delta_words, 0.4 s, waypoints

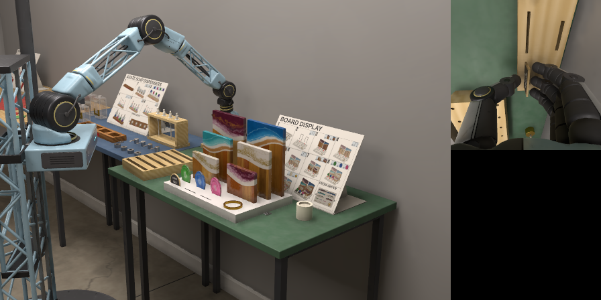R 25 760 2561, 12 99 11, 75 -16 64, 18, tips 0 -22 176, 30 20 178, 0 20 178, -30 20 178. Base. Camera 812, 0 29 96, 100 0 0

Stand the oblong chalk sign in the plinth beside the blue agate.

R right 0 tipright 1 close 18t500513498i500500500m500487497r500500500 B500500500
